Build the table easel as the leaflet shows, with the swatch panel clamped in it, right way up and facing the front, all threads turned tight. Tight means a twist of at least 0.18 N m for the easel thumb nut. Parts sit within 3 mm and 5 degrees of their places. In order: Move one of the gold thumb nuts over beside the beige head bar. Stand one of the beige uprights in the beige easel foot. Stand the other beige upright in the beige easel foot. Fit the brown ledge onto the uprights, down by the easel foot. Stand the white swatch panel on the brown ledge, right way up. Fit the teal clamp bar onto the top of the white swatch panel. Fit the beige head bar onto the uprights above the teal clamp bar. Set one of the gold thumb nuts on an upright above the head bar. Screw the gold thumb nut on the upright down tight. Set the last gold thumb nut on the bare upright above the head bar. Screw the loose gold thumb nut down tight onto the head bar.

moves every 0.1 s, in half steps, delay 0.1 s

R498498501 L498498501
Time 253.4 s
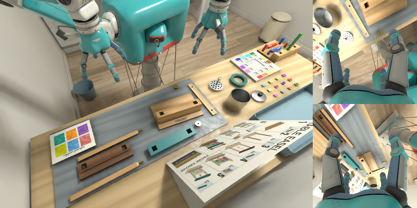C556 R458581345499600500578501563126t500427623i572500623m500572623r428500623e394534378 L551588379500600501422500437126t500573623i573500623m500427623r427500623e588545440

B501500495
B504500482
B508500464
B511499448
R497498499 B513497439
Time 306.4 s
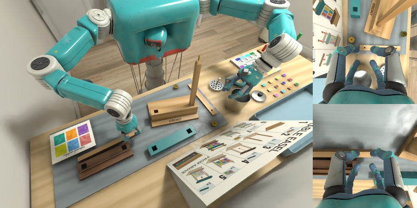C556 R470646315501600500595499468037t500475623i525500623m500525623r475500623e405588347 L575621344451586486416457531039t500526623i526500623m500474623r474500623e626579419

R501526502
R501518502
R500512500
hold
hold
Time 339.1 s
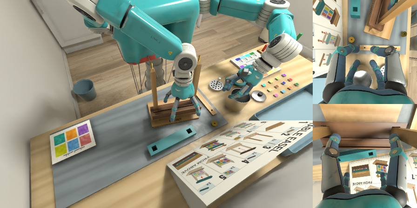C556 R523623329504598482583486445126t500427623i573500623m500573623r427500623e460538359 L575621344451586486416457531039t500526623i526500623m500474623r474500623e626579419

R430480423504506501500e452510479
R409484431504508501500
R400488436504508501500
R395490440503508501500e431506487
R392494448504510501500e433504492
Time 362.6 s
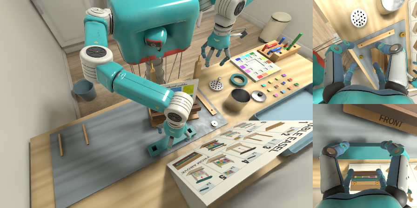C556 R515640307500600500594500467092t500447623i553500623m500553623r447500623e453577343 L564608376505600501576497435066t500540623i540500623m500461623r460500623e613539425

L585554446497456503500
L563540458497466503500
L541526472499478503500
L521512488498490501500
hold
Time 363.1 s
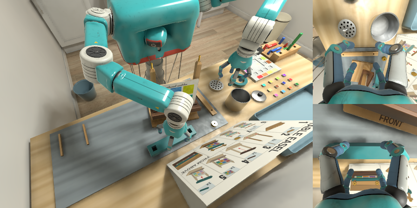C556 R515639307500600500594500467092t500447623i553500623m500553623r447500623e453577343 L583621364500600500594500466066t500540623i540500623m500461623r460500623e619548424

hold
hold
hold
hold
R501508502
R500518500
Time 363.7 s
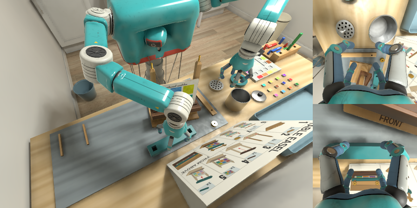C556 R515639307500600500594500467092t500447623i553500623m500553623r447500623e453577343 L584621363500600499594499467066t500540623i540500623m500461623r460500623e620549424

R500532500
R500538500499502498500
R500538500e503516501
R500530500
R501520502
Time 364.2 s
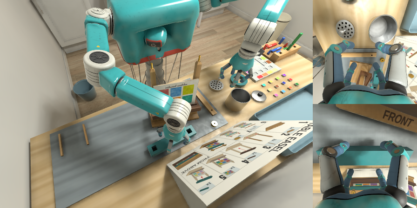C556 R515648306501600500594499466092t500447623i553500623m500553623r447500623e454582343 L584621363500600499594499467066t500540623i540500623m500461623r460500623e620548424

R499512503
R499504503
hold
hold
Rt500506500i497500500m500496500r504500500
Ri496500500
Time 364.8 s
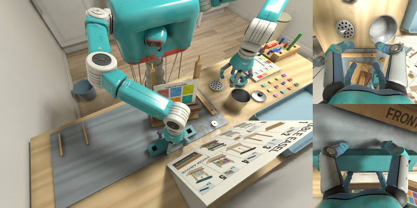C556 R515652307501600500594499466092t500447623i553500623m500553623r447500623e454584343 L584621363500600499594499467066t500540623i540500623m500461623r460500623e620548424

Ri496500500m500496500r504500500
Ri496500500m500495500r504500500
Ri495500500m500495500r505500500
Rt500501500m500495500
Rt500503500i495500500m500495500r505500500
Rt500504500i495500500m500495500r505500500
Rt500505500i495500500m500495500r505500500
Rt500505500i495500500m500495500r505500500
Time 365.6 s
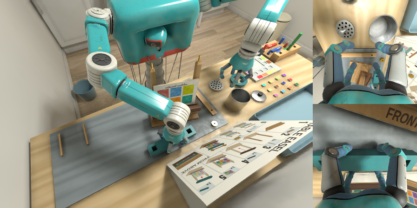C556 R515652307501600500594499466073t500456623i543500623m500542623r457500623e454584343 L584621363500600499594499467066t500540623i540500623m500461623r460500623e620548424

Rt500505500i495500500m500495500r505500500
Rt500505500i495500500m500495500r505500500
Rt500505500i499500500m500499500r505500500
Rt500505499i491500498m500491498r508500498
Rt500516496i476500493m500476493r524500493
Rt500525491i463500484m500463483r536500484
Rt500527489i461500482m500461481r538500482
hold
Rt500526490m500463483
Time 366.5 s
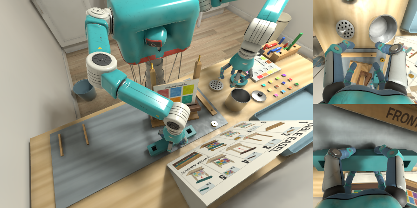C556 R515652307501600500594499466058t500464622i536500623m500535622r465500623e454584343 L584621363500600499594499467066t500540623i540500623m500461623r460500623e620548424

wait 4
R498494501
hold
hold
R501494502
hold
R501494502
R499484503
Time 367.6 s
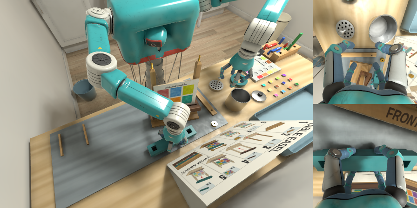C556 R515652306501600500594499466058t500464622i536500623m500535623r465500623e454584343 L584621363500600499594499467066t500540623i540500623m500461623r460500623e620548424

R499470503
R501448502
R501426504
R500406511500502500500
R501392519497504499500e486440503
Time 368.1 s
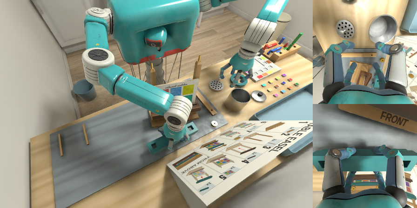C556 R515642307501600500594499466058t500464622i536500623m500535623r465500623e453578343 L584621363500600499594499467066t500540623i540500623m500461623r460500623e620548424

R503384525497504499500e488430509
R502380529497504499500
R503380531497504499500
R503380531497506499500
R503380533496506499500
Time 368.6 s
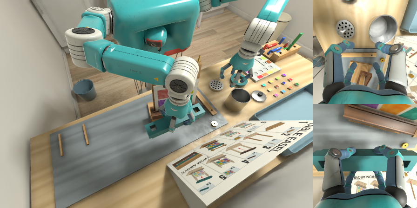C556 R516612313502600498593497463058t500464622i536500623m500535623r465500623e450561345 L584621363500600499594499467066t500540623i540500623m500461623r460500623e620548424

R505382537496506499500e503438525
R504384541495506498500e503438526
R503384544495508498500e505440530
R503388550495510498500e505444532
R505392560493510498500e506444534
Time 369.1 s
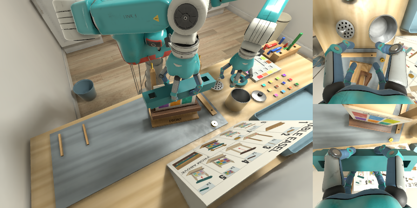C556 R517581323503600493590494457058t500464622i536500623m500535623r465500623e450545352 L584621363500600499594499467066t500540623i540500623m500461623r460500623e620548424

R506408575490512497500e500448534
R508434586490516497500e493454532
R507490583490516497500e483474517
R508536569492512496500e479492501
R504546539495506498500
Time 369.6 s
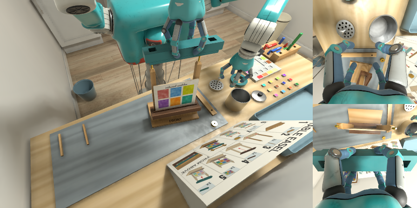C556 R519563342504599484584488447058t500464622i536500623m500535623r465500623e448533360 L584621363500600499594499467066t500540623i540500623m500461623r460500623e619549424

R500532513
R501514502
hold
hold
hold
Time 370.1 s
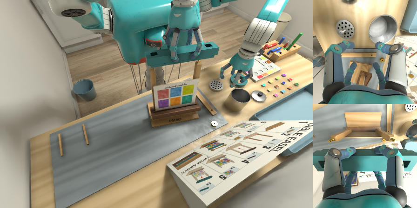C556 R519571347505598482582486445058t500464622i536500623m500535623r465500623e446534359 L584621363500600499594499467066t500540623i540500623m500461623r460500623e620549424

R496502508
R494506517
R489512528
R487518535
R489524529
R494528519
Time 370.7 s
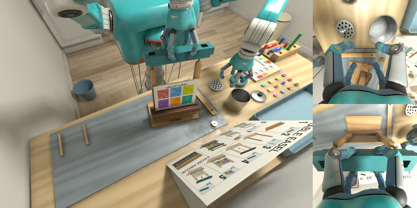C556 R518574351504598482582486445058t500464622i536500623m500535623r465500623e444534358 L584621363500600499594499467066t500540623i540500623m500461623r460500623e620549424

R496530508i463501483r537501482
R499532498i463501483r537501482
R501532496i463501483r537501483
R501528496498500501500i463501483r537501483
R499522498i463501483m501463482r537501483e501504497
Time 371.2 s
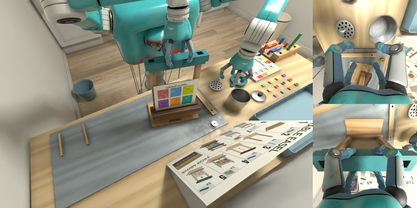C556 R517583353505598482582486445058t500464622i536500623m500535623r465500623e443537356 L584621363500600499594499467066t500540623i540500623m500461623r460500623e620549424

R500514500i463501483m501463482r537501483
Ri463501483m501463482r537501482
Ri463501483r537501483
Ri463501483r537501483
Ri463501483r537501483
R498498501i463501483r537501483
R500504500i463501483r537501483
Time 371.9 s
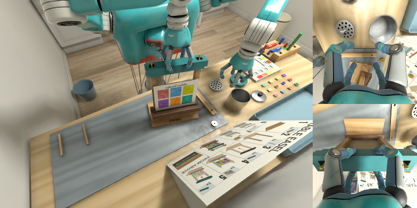C556 R517587352504598481582486445058t500464622i536500623m500535622r465500623e443538355 L584621363500600499594499467066t500540623i540500623m500461623r460500623e620549424

R499514498i463501483r537501483
R499526498i463501483r537501483
R501536496i463502483m501463483r537501483
R500538494i463502483m501463483r537502483
R501534496i463502483m501463483r537502483
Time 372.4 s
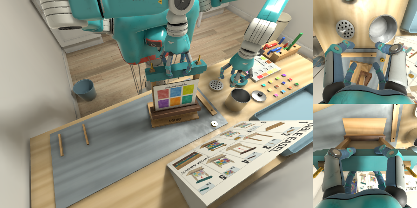C556 R517593351504598481582486445058t500464622i536500623m500535623r465500623e443541353 L584621363500600499594499467066t500540623i540500623m500461623r460500623e620549424

R501526497i463502483r537502483
R499518498i463502483m501463483r537502483
R499510498i463502483m501463483r537502483
R500504500i463502483m501463483r537502483
R499500503i463502483m501463483r537502483
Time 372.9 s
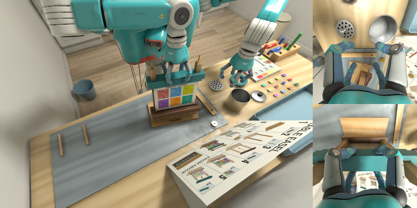C556 R517601350504598481582486445058t500464622i536500623m500535623r465500623e443545351 L584621363500600499594499467066t500540623i540500623m500461623r460500623e620549424

R499498503i463502483m501463483r537502483
Ri463502483m501463483r537502483
Ri463502483m501463483r537502483
Rt500520494i471501489m501471489r529501489
Rt500507499i489501498m500489498r511501498
Rt500499500i501500500m500501500r499500500
Rt500498500i502500500m500502500r498500500
Rt500497500i503500500m500503500r497500500
Rt500497500i503500500m500503500r497500500
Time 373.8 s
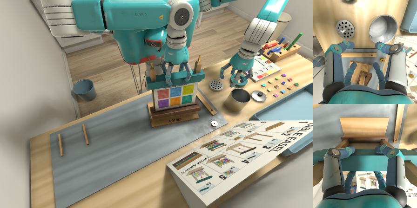C556 R517601350504598481582486445064t500461623i539500623m500538623r462500623e443545351 L584621363500600499594499467066t500540623i540500623m500461623r460500623e620549424

Rt500488500i512500500m500513500r487500500
Rt500486500i514500500m500516500r484500500
Rt500491500i510500500m500511500r489500500
Ri504500500m500504500r496500500
hold
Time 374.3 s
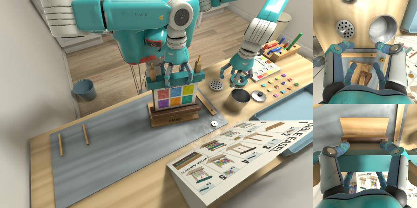C556 R517601350504598481582486445091t500448623i552500623m500552623r448500623e443545351 L584621363500600499594499467066t500540623i540500623m500461623r460500623e619549424

hold
R499486504t500510500i492500500m500492500r508500500 L488508491
R498472507t500514500i488500500m500488500r512500500 L477524478
R498452507i488500500m500488500r512500500e498476513 L461544463
R500440500t500511500i488500500m500488500r512500500e499472515 L448560451
R503440473t500511500i488500500m500488500r512500500e504482511 L442568445500500500500
